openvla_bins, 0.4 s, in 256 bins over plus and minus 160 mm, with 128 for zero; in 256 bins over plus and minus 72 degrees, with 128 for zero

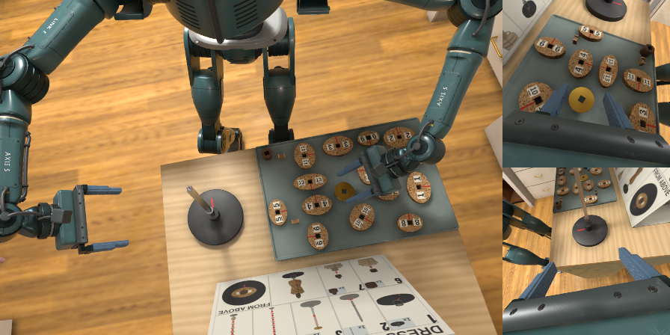R -292 108 750, 74 4 67, 25 91 -34, 110. L 243 48 867, -62 42 66, -25 -91 34, 63. Base. Camera 900, -9 -33 -94

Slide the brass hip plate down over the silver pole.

128 128 128 128 128 128 255 130 136 144 128 128 128 145 128 128 128
